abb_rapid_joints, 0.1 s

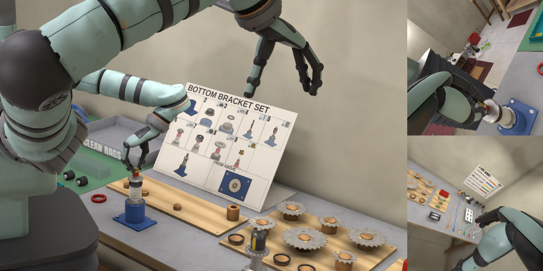R joints 49 130 -22 105 149 -87 38, 331 -430 588, 0 0 -100, 100 0 0, 81, tips 13 -10 103, 18 89 104, 3 90 105. L joints 48 58 -55 89 152 -141 -81, 367 309 161, 0 0 -100, 100 8 0, 8, tips 13 -29 104, 20 -48 104, 6 -51 105. Torso joints 373. Base. Camera -165 -1240 858, 40 85 -35, 91 -41 5
T_ROB_R: MoveAbsJ [49.3,130.3,-21.8,104.9,149.3,-87.1,38.0], vmax, fine, tool0;
T_ROB_R: g_MoveTo 80.6;
T_ROB_R: Set_thumb [12.6,-10.3,103.3];
T_ROB_R: Set_index [17.8,89.0,104.3];
T_ROB_R: Set_middle [3.4,89.6,105.3];
T_ROB_L: MoveAbsJ [48.4,58.0,-55.3,89.1,152.4,-140.8,-80.8], vmax, fine, tool0;
T_ROB_L: g_MoveTo 7.7;
T_ROB_L: Set_thumb [13.0,-29.3,103.7];
T_ROB_L: Set_index [19.8,-48.1,104.5];
T_ROB_L: Set_middle [5.6,-50.9,105.2];
Set_torso [373.3];
Set_base [0.0,0.0,0.0];

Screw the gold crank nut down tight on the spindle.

T_ROB_R: MoveAbsJ [49.2,130.2,-21.7,104.9,149.2,-87.1,38.1], vmax, fine, tool0;
T_ROB_L: MoveAbsJ [48.3,58.0,-55.1,88.9,152.2,-140.5,-80.6], vmax, fine, tool0;
T_ROB_L: g_MoveTo 0.0;
T_ROB_L: Set_thumb [11.6,-34.0,102.1];
T_ROB_L: Set_index [19.6,-46.9,104.1];
T_ROB_L: Set_middle [5.5,-47.0,103.7];
